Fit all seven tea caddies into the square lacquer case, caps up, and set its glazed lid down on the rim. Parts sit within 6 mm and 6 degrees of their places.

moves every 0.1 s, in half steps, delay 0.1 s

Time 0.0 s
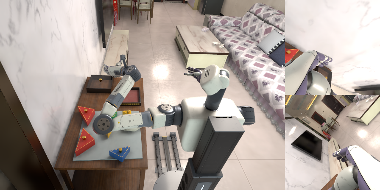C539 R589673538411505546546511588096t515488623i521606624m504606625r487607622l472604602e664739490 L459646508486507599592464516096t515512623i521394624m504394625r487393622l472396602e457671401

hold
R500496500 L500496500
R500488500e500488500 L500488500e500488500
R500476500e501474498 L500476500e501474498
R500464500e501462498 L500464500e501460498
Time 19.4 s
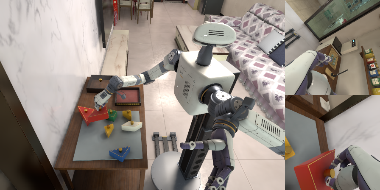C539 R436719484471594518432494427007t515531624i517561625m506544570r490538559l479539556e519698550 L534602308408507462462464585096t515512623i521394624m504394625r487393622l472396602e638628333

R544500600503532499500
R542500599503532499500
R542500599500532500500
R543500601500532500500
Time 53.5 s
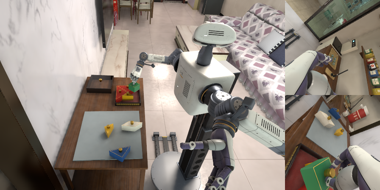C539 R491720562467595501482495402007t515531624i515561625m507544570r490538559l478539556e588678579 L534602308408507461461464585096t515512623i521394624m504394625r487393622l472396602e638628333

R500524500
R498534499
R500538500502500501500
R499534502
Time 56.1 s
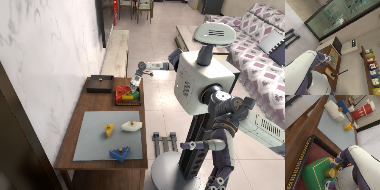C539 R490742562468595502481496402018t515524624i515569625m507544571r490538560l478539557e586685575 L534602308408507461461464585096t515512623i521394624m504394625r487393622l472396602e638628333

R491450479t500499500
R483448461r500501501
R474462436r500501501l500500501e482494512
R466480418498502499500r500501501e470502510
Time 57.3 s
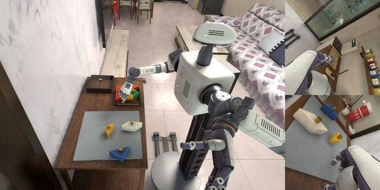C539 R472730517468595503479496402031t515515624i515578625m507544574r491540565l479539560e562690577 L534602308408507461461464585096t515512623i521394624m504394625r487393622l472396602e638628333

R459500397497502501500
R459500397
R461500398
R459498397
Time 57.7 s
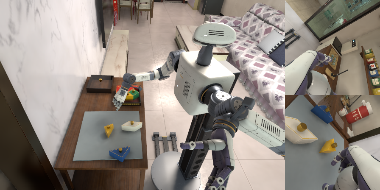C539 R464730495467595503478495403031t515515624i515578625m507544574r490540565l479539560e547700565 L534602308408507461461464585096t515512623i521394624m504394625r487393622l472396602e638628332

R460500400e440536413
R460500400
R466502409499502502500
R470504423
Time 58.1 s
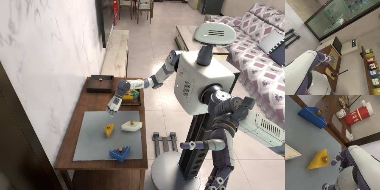C539 R455730473468595502478495403031t515515624i515578625m507544574r490540565l479539560e533707547 L534602308408507461461464585096t515512623i521394624m504394625r487393622l472396602e638628333

R480514447
R489522470
R494520487
R499514497
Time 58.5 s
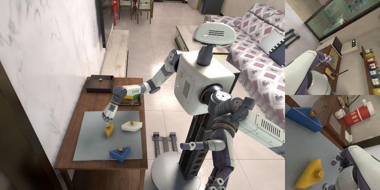C539 R451732461467594503477495403031t515515624i515578625m507544574r490540565l479539560e528709536 L534602308408507461461464585096t515512623i521394624m504394625r487393622l472396602e638628333

hold
hold
hold
R500504500t500505500i499495500
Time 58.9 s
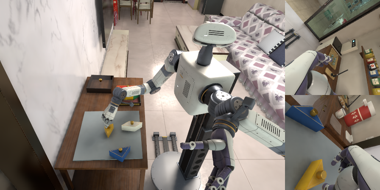C539 R451734460467594503477495403031t515515624i515578625m507544574r490540565l479539560e528709536 L534602308408507461461464585096t515512623i521394624m504394625r487393622l472396602e638628333

R498508499
R498516499t500505500i500495500
R498522499t500504500i500495500
R500528500t500504500i500495500
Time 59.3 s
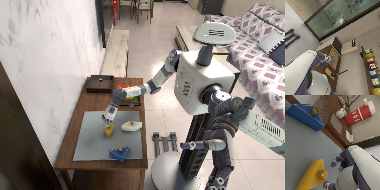C539 R450737460467594502477495403024t515520624i515573625m507544574r490540565l479539560e528710536 L534602308408507461461464585096t515512623i521394624m504394625r487393622l472396602e638628333

R501528498t500504500i500495500
R500520500t500504500i500495500
R500512500t500504500i500495500
Rt500504500i500495500
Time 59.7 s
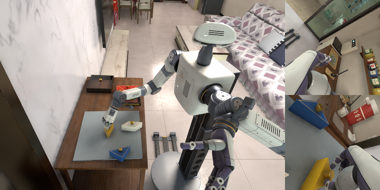C539 R450741460467594502477494403016t515525624i515567625m507544574r490540565l479539560e530710535 L534602308408507461461464585096t515512623i521394624m504394625r487393622l472396602e638628333

Rt500504500i501495500
Rt500505500i501494500
Rt500505500i501495500
Rt501506498i501494498
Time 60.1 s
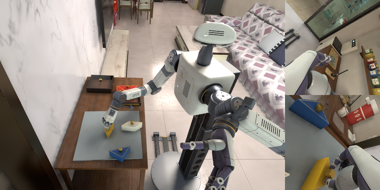C539 R450742460467594502477494403010t515528625i516562626m507544574r490540565l479539560e530710535 L534602308408507461461464585096t515512623i521394624m504394625r487393622l472396602e638628333

Rt502517494i503483493m500500498r500500498l500500498
Rt503528489i505473487m500500497r500500497
Rt503530488i505472486l501500497
Rm500500497r499498496
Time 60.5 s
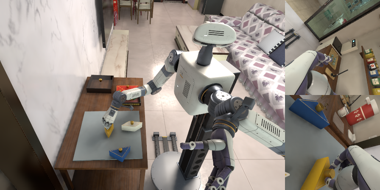C539 R450742460467594502477495403008t515529624i516560625m507544572r491540563l478539558e530710535 L534602308408507461461464585096t515512623i521394624m504394625r487393622l472396602e638628333

Rr499497496
hold
Rr500499498
hold
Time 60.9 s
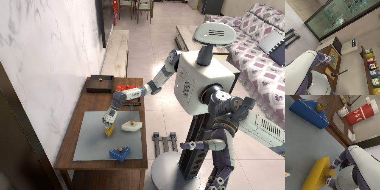C539 R450742460467594502477495403007t515530624i516560625m507544570r490538559l479540556e530710535 L534602308408507461461464585096t515512623i521394624m504394625r487393622l472396602e638628333

Rl501501500
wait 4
R500496500
R500488500
R502470505
R506452513e496496511
R514440534498498499500e501490530
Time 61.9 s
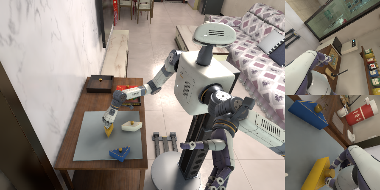C539 R451739461467594503477495403007t515530624i516560625m507544570r490538559l479540556e529710536 L534602308408507461461464585096t515512623i521394624m504394625r487393622l472396602e638628333

R524436557498494499500e507482552
R533440578500494500500
R538448588501494498500
R541460596501492498500
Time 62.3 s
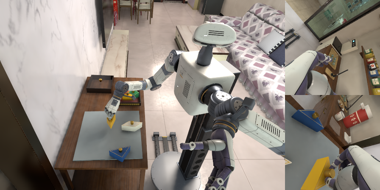C539 R455726471466594501480494402007t515530624i516560625m507544570r490538559l479540556e531707546 L534602308408507462462464585096t515512623i521394624m504394625r487393622l472396602e638628333

R543474601501492498500e552460590
R544488604500492500500e567458585
R544496604500492500500e573454577
R544500604501492498500e576450567
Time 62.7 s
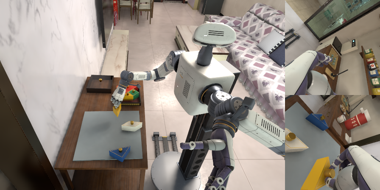C539 R464720493467594499486494401007t515530624i516560625m507544570r490538559l479540556e542698565 L534602308408507462462464585096t515512623i521394624m504394625r487393622l472396602e638628333

R543502601503492499500e577454555
R544502604503492499500e578460542
R544500604501492498500e579468529
R544500604501492498500
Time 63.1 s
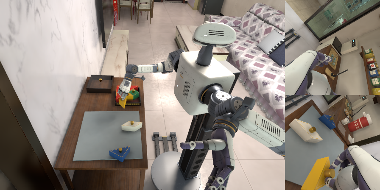C539 R473720515467594498492495400007t515530624i516560625m507544570r490538559l479540556e559689577 L534602308408507462462464585096t515512623i521394624m504394625r487393622l472396602e638628333

R544500604500492500500
R544502604502492501500
R544502604503492499500
R544502604501492498500
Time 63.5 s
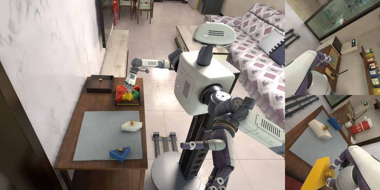C539 R483720537467594496498495400007t515530624i516560625m507544570r490538559l479540556e574684580 L534602308408507462462464585096t515512623i521394624m504394625r487393622l472396602e638628333

R544502604501492498500
R543504603501492498500
R542504601501494498500
R538504588501494498500
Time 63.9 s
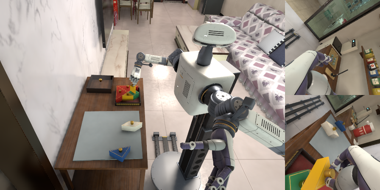C539 R492720559467594494504495400007t515530624i516560625m507544570r490538559l479540556e583681580 L534602308408507462462464585096t515512623i521394624m504394625r487393622l472396602e638628333

R532502571
R521502545503496499500
R511502522
R503502508501500498500
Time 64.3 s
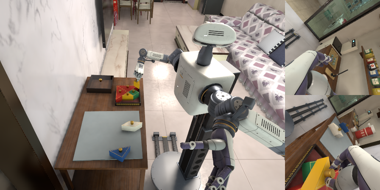C539 R498720574467594493508495400007t515530624i516560625m507544570r490538559l479540556e585678580 L534602308408507461462464585096t515512623i521394624m504394625r487393622l472396602e638628333

hold
hold
R500506500
R501512498503500499500
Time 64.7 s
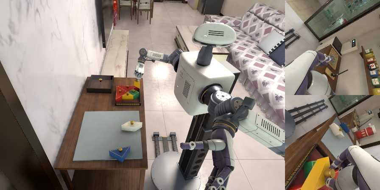C539 R499720575468595493508495400007t515530624i516560625m507544570r490538559l479540556e585678580 L534602308408507461461464585096t515512623i521394624m504394625r487393622l472396602e638628332

R501524498503502499500
R501536498
R500540500
R502536501
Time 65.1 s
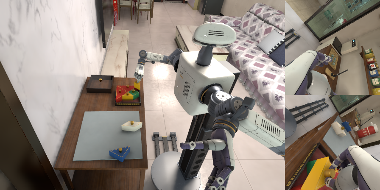C539 R499725575469595494507496400007t515530624i516560625m507544570r490538559l479540556e585680579 L534602308408507461461464585096t515512623i521394624m504394625r487393622l472396602e638628332

R500530500
R498524499e498500499
R494522500
R494522500
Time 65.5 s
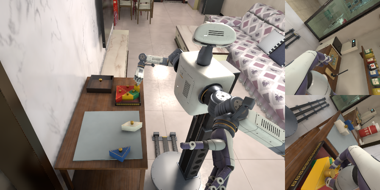C539 R498732575469595494507496400007t515530624i516560625m507544570r490538559l479540556e585681579 L534602308408507461461464585096t515512623i521394624m504394625r487393622l472396602e638628333

R496522500
R498520499
R500520500
R502522501
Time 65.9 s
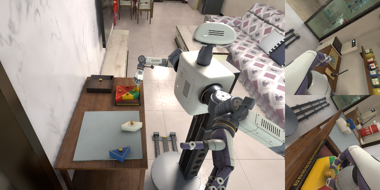C539 R498736575469595494507496400007t515530624i516560625m507544570r490538559l479540556e583682578 L534602308408507461461464585096t515512623i521394624m504394625r487393622l472396602e638628333

R502522501
R500520500
R500514500
R500508500
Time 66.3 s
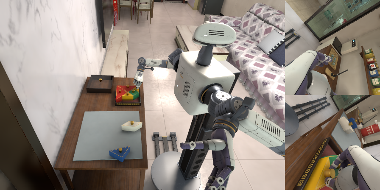C539 R498741575469595494507496400007t515530624i516560625m507544570r490538559l479540556e583684577 L534602308408507461461464585096t515512623i521394624m504394625r487393622l472396602e638628333

hold
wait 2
Rt502522492i504479491
Rt500508498i501493498
R500500500t500499500i499501500l500500501
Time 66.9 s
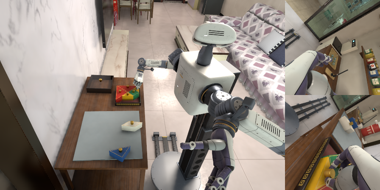C539 R498742575468595494507496400008t515530624i517560625m507544569r490538559l479540556e583684577 L534602308408507461462464585096t515512623i521394624m504394625r487393622l472396602e638628333

Rt500497500i499503500l500500501
Rt500495500i499505500l501500500
R498498499t500485500i499517500m500500502r500500502l500500501
R499482497t500487500i499516500r500501505l500500502
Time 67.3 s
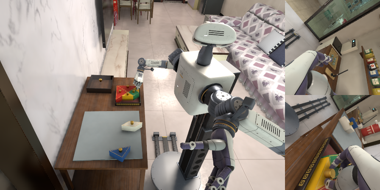C539 R498742575469595494507496400012t515526624i516563625m507544569r490538559l479540556e583684577 L534602308408507461461464585096t515512623i521394624m504394625r487393622l472396602e638628333

R500466496t500492500i500511500
R500454483500498500500i500503500m499500503
R498448467500496500500t500501500l500500501
R496460440500494500500r500501501
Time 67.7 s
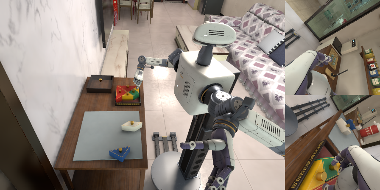C539 R498734572469595494508496400032t515515624i515578625m506544573r490539564l478540558e584682578 L534602308408507461461464585096t515512623i521394624m504394625r487393622l472396602e638628333

R492474417500492500500r500501501
R492490402498488499500r500501501l501499501e496504499
R490496397498488499500r500501501
R490500395498488499500
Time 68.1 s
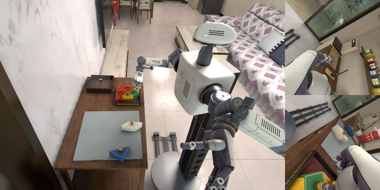C539 R496730554469595492515496401031t515515624i515578625m506544574r490540565l479539559e584682578 L534602308408507461461464585096t515512623i521394624m504394625r487393622l472396602e638628333

R492500396498488499500
R492500396497488501500
R491500393499488502500
R490500395500488500500
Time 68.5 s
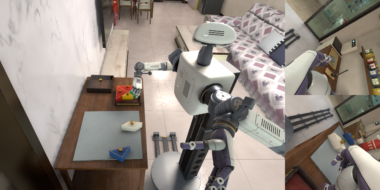C539 R495730531470595489523496403031t515515624i515578625m506544574r490540566l479539560e579685577 L534602308408507461461464585096t515512623i521394624m504394625r487393622l472396602e638628333

R490498395498488499500
R492500397498488499500
R490500395497488501500
R492500396497488501500
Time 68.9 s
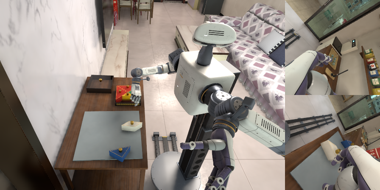C539 R493730509472595487532496405031t515515624i515578625m506544574r490540566l479539560e568690576 L534602308408507461461464585096t515512623i521394624m504394625r487393622l472396602e638628333

R491498393498488499500e435544459
R491500393498488499500e435548448
R492500397498490499500e437546442
R492502408498490499500e445540444
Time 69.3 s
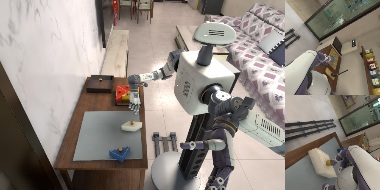C539 R492730486473595483540495408031t515515624i515578625m506544574r490540566l479539560e554698568 L534602308408507461461464585096t515512623i521394624m504394625r487393622l472396602e638628333

R494504424498492499500e457532446
R497514447498494499500
R499522470
R498520488499498502500
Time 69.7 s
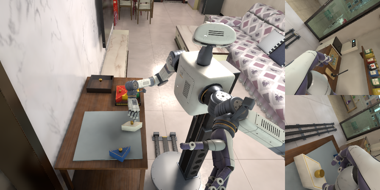C539 R491732472475595481545494411031t515515624i515578625m506544574r490540566l479539560e545705557 L534602308408507461461464585096t515512623i521394624m504394625r487393622l472396602e638628332

R499514497
hold
hold
hold
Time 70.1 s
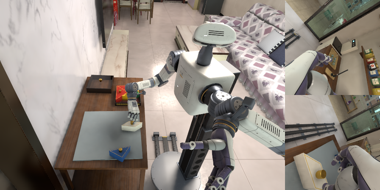C539 R490734471474595481545495411031t515515624i515578625m506544574r490540566l479539560e545706556 L534602308408507461461464585096t515512623i521394624m504394625r487393622l472396602e638628333

R502502501t500505500i500495500
R502508501
R502518501i500495500
R503524499t500504500i500495500
R503528499i500495500
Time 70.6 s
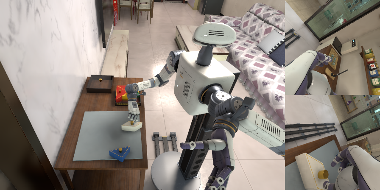C539 R491737471474595481545495411024t515520624i515574625m506544574r490540566l479539560e546706556 L534602308408507461461464585096t515512623i521394624m504394625r487393622l472396602e638628333

R502528501t500503500i500495500
R499520502t500504500i500495500
R500512500t500504500i500495500
Rt500504500i500495500
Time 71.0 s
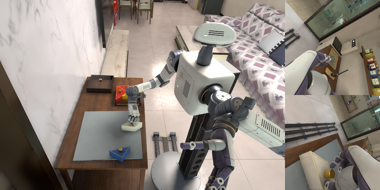C539 R491742471474595481545495411017t515524624i515568626m506544574r490540566l479539560e548706555 L534602308408507461461464585096t515512623i521394624m504394625r487393622l472396602e638628333

Rt500504500i500495500
Rt500504500i500495500
Rt501500500i500494500
Rt501499500i500494500
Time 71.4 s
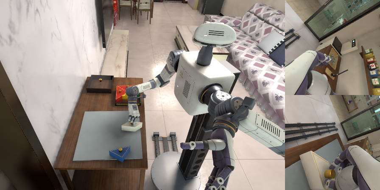C539 R491742471474595481545495411011t514527624i516562626m506544574r490540566l479539560e548707555 L534602308408507461462464585096t515512623i521394624m504394625r487393622l472396602e638628333

Rt501506499i501494498
Rt502519495i503484494m500500498r500500498l500500498
Rt504530489i505475488m500500497r500500497
Rt504532487i505472486r500498495l501500498
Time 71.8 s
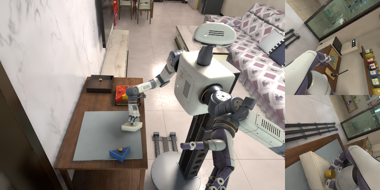C539 R491742471474595481545495411009t514528624i516559625m506544573r490540565l479539559e548707555 L534602308408507461461464585096t515512623i521394624m504394625r487393622l472396602e638628333

Rt504531488r500498496
Rr500498496
hold
hold
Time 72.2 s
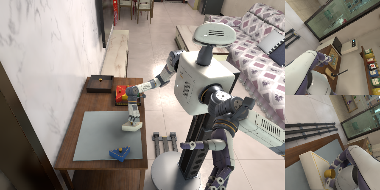C539 R491742471474595481545495411008t514529624i516559625m506544571r490538560l479539557e548707555 L534602308408507461461464585096t515512623i521394624m504394625r487393622l472396602e638628333

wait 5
R498496499
R499488502
R499472504
R497456512
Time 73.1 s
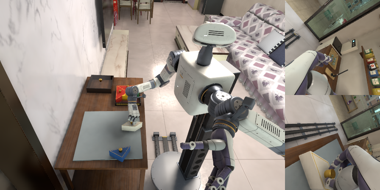C539 R491741471474595481545495411008t514529624i516559625m506544571r491538559l479539557e547706555 L534602308408507461461464585096t515512623i521394624m504394625r487393622l472396602e638628333

R491442533500498500500e489482522
R487438555
R483442575500496500500
R479446591500494500500
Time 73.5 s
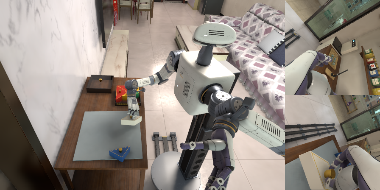C539 R489730477474595481546495411008t514529624i516559625m506544571r491538559l479539557e545703560 L534602308408507461462464585096t515512623i521394624m504394625r487393622l472396602e638628333

R476456598500494500500e503456553
R474470604500496500500
R475486604501494498500
R475496604501494498500
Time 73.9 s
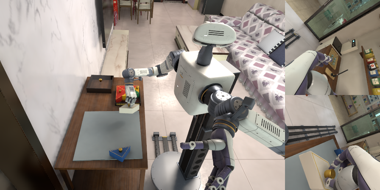C539 R485721495475595480549494413008t514529624i516559625m506544571r491538559l479539557e546693572 L534602308408507462462464585096t515512623i521394624m504394625r487393622l472396602e638628333

R475500606500494500500
R475500606500494500500
R475500606502494501500
R475500600502496501500
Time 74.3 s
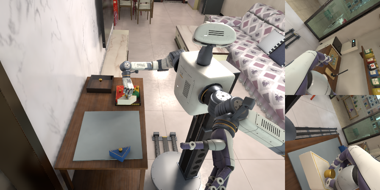C539 R479720520476595478553493416008t514529624i516559625m506544571r491538559l479539557e548686579 L534602308408507462462464585096t515512623i521394624m504394625r487393622l472396602e638628333

R478500586502496501500
R483500569501496498500
R489500543
R496500522
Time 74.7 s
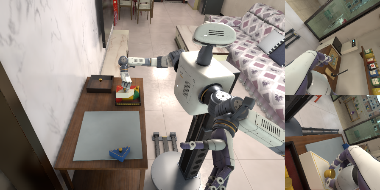C539 R474720539477594477556493417008t514529624i516559625m506544571r491538559l479539557e547681582 L534602308408507461462464585096t515512623i521394624m504394625r487393622l472396602e638628333

R500500506502500501500
hold
hold
R500504500
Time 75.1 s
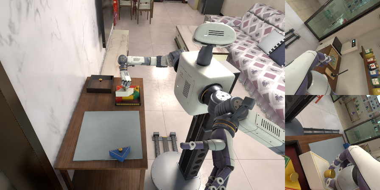C539 R474720542477595477556494418008t514529624i516559625m506544571r491538559l479539557e546680582 L534602308408507461461464585096t515512623i521394624m504394625r487393622l472396602e638628333

R501512503
R502524501
R502534501
R500538500
